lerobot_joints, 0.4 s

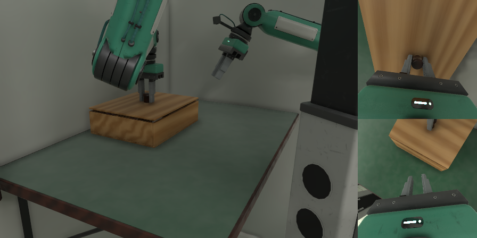R joints 13 26 -52 122 35 -78 -15, 378 -3 197, 13 49 -86, 97 -24 1, 24. L joints 16 18 -29 94 24 -98 156, 518 191 105, 0 0 -100, 80 60 0, 29. Torso joints 841. Base. Camera -481 544 371, 86 -41 -31, -43 -90 1
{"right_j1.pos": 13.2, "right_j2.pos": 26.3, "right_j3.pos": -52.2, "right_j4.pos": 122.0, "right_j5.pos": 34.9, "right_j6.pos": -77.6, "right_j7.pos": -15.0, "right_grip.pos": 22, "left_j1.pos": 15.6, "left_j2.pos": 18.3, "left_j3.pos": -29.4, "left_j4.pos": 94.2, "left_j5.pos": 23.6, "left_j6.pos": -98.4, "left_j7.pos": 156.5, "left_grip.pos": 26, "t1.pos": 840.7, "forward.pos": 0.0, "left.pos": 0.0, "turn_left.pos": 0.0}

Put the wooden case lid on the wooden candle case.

{"right_j1.pos": 13.1, "right_j2.pos": 26.3, "right_j3.pos": -52.2, "right_j4.pos": 122.0, "right_j5.pos": 34.9, "right_j6.pos": -77.5, "right_j7.pos": -15.0, "right_grip.pos": 22, "left_j1.pos": 15.4, "left_j2.pos": 18.3, "left_j3.pos": -29.6, "left_j4.pos": 93.5, "left_j5.pos": 23.5, "left_j6.pos": -97.7, "left_j7.pos": 155.9, "left_grip.pos": 0, "t1.pos": 840.9, "forward.pos": 0.0, "left.pos": 0.0, "turn_left.pos": 0.0}
